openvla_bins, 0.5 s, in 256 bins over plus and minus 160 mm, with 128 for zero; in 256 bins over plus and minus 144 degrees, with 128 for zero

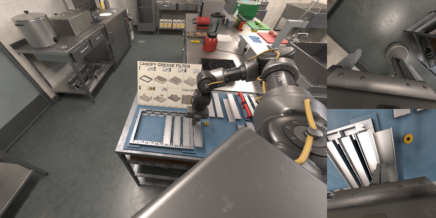R 178 82 755, 0 66 75, 99 8 -7, 1. L -600 287 243, 0 67 74, 82 -42 38, 110. Base. Head -35 48. Camera 699, 0 -67 -74

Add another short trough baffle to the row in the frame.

37 116 139 128 128 128 0 128 128 128 128 128 128 255 128 128 128 128 128
